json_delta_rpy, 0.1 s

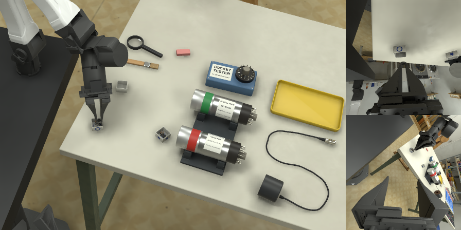R 253 -170 134, 9 84 -53, 71 32 63, 75. L 297 171 47, 25 -62 -75, 93 37 0, 10. Camera 551 -598 1175, -5 59 -81, 98 18 7

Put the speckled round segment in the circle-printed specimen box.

{"left": {"position": {"x": -2.4, "y": 1.9, "z": -2.1}, "rotation": {"roll": -0.2, "pitch": 0.1, "yaw": -0.2}, "grip": 0.09}}
